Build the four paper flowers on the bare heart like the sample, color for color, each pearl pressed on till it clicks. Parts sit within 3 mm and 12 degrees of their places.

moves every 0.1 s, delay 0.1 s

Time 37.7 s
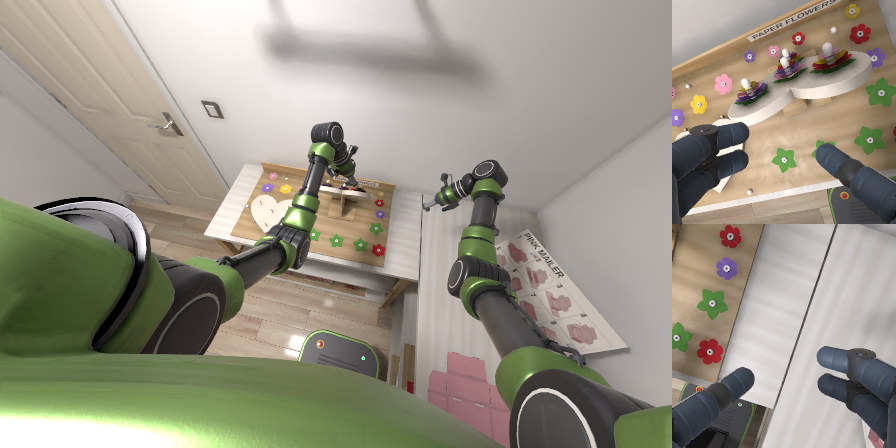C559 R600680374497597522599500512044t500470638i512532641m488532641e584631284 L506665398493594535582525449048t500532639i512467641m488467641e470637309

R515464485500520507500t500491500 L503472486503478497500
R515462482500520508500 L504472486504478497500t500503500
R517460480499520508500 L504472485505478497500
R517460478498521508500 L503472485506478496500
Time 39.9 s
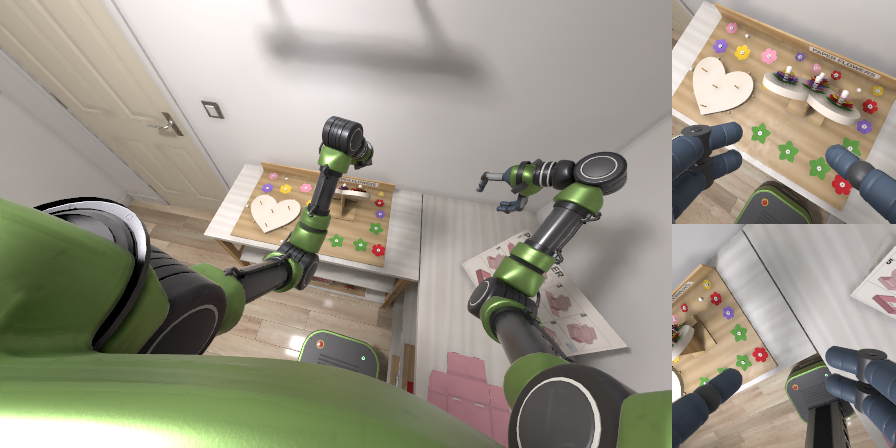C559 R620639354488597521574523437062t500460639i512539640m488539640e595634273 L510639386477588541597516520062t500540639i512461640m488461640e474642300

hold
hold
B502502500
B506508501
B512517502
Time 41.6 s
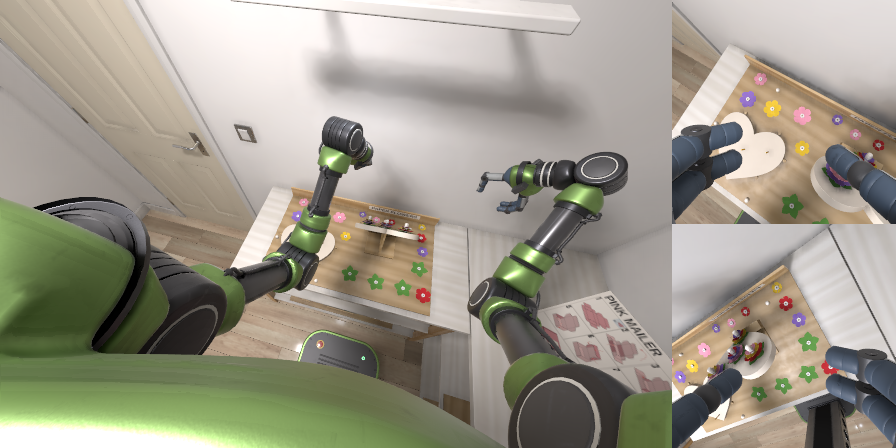C559 R620639354488597521574523437062t500460639i512539640m488539640e595635272 L510639386477588541597516520062t500540639i512461640m488461640e475642299

B520528503
B514519502
B508510501
hold
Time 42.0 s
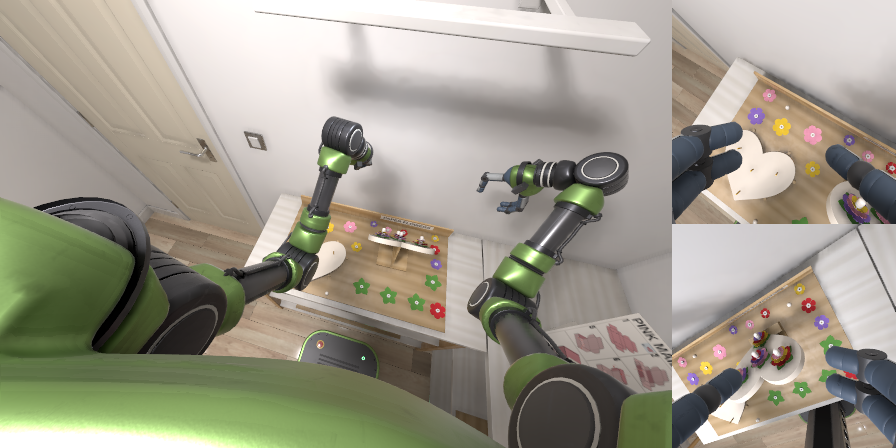C559 R620639353489597521574522437062t500460639i512539640m488539640e596635271 L510640385477588541597516520062t500540639i512461640m488461640e476642298

hold
hold
hold
hold
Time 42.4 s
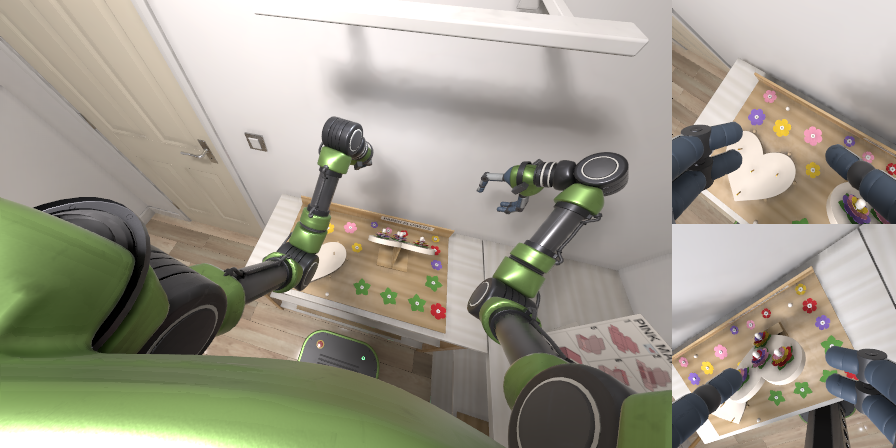C559 R620639354488597522574523437062t500460639i512539640m488539640e594635274 L509639386477588541597517520062t500540639i512461640m488461640e474642301

hold
hold
hold
hold
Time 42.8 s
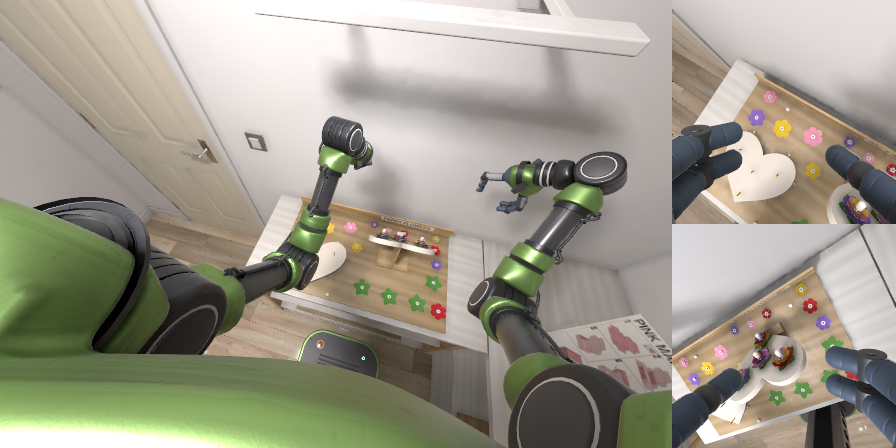C559 R620639354488597521574523437062t500460639i512539640m488539640e595635273 L510639386477588541597516520062t500540639i512461640m488461640e475642300

hold
hold
hold
R498500500 L498501500
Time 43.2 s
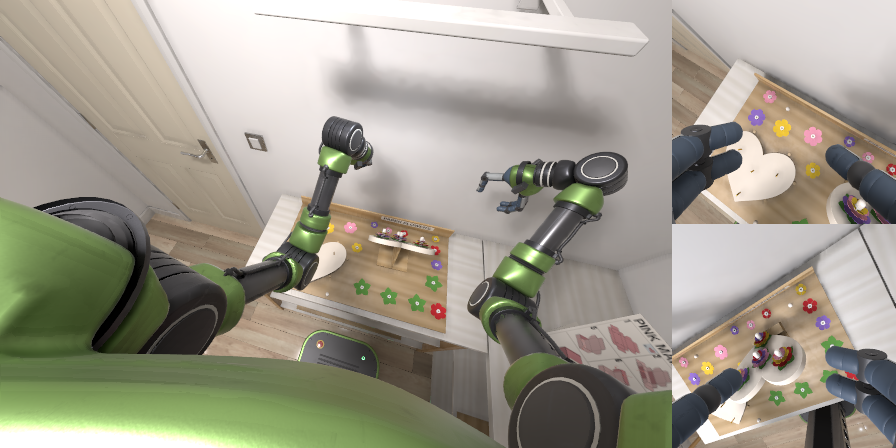C559 R620639354488597521574523437062t500460639i512539640m488539640e594635273 L510639386477588541597517520062t500540639i512461640m488461640e474642300

R498504500e500504501 L498505500e500504501
R498510499e500510501 L498510499e500510501
R499517498e501517501 L499516498e501517502
R499522498e500522501 L499522498e501522501
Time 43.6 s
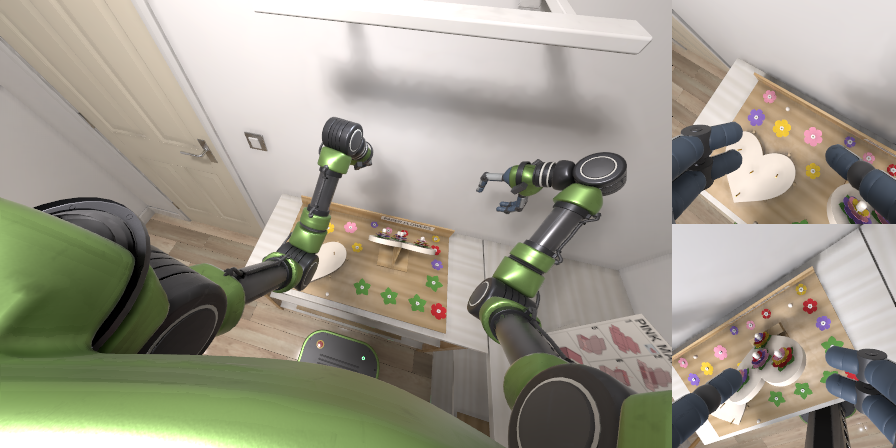C559 R620639354488597521574523437062t500460639i512539640m488539640e594636273 L510640386477588541597516520062t500540639i512461640m488461640e474643300

R499527499e500525500 L499527499e500525500
R499529499e499526500 L499530499e499526499
R499528499e499525500 L499529499e499526499
R499526499e500525501 L499526499e500525500
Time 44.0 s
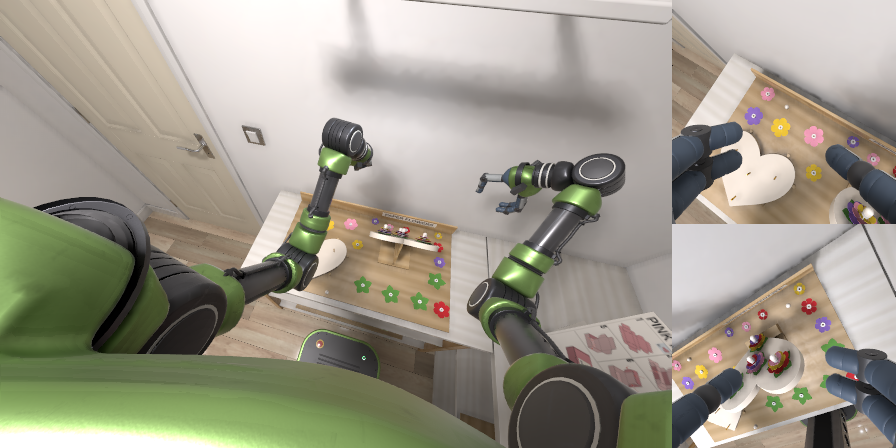C559 R620641354488597521574523437062t500460639i512539640m488539640e594636273 L510641386477588541597517520062t500540639i512461640m488461640e474643299

R498524499e500524501 L499524499e500525501
R498523499e501524502 L499523499e501524502
R498523499e500524502 L499524499e500524502
R499523499e501524502 L499523499e501524502
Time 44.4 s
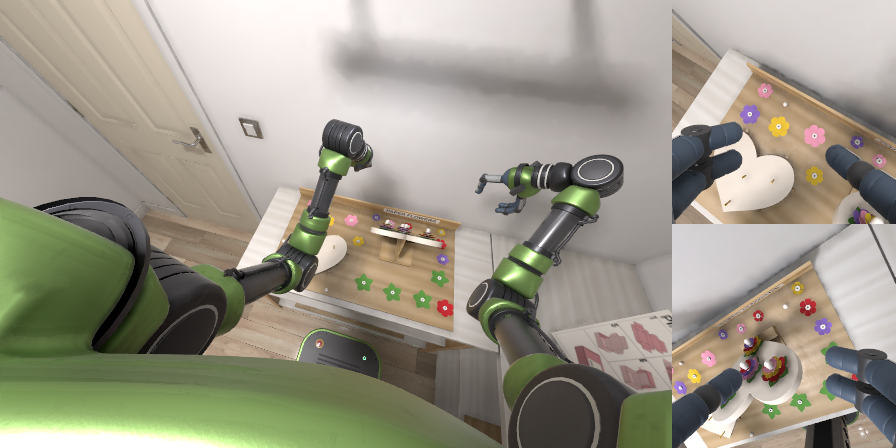C559 R620641354488597521574523437062t500460639i512539640m488539640e594635273 L510641386477588541597517520062t500540639i512461640m488461640e474642299

R499524499e501524501 L498524499e500524502
R499525499e500524501 L498525499e500525501
R499524499e500524501 L498524499e500524501
R499524499e500524501 L499524499e500524501
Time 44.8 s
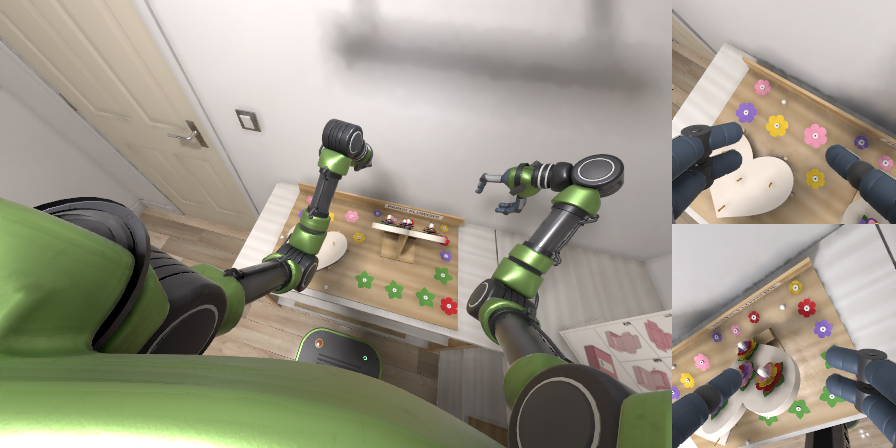C559 R620641354488597521574523437062t500460639i512539640m488539640e594635273 L510641386477588541597517520062t500540639i512461640m488461640e474642299

R499522499e501523502 L499523499e501523502
R499523499e501524502 L499523499e501524502
R499524499e501524502 L499524500e501525502
R499525499e500525501 L499525500e500525501
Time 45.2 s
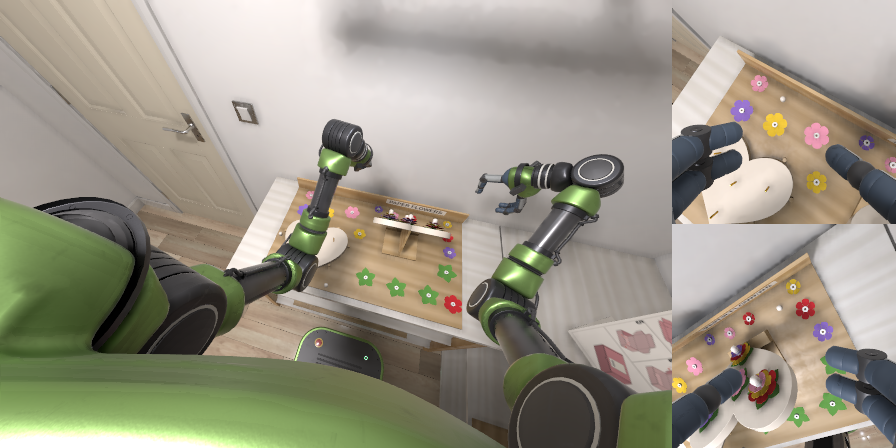C559 R620641354488597521574523437062t500460639i512539640m488539640e594635273 L510641386477588541597517520062t500540639i512461640m488461640e474642299

R499524499e500524501 L499525499e500524501
R498523499e500524501 L499524499e500524501
R498524499e500524501 L499524499e500524501
R498522499e501524502 L499523499e501524502
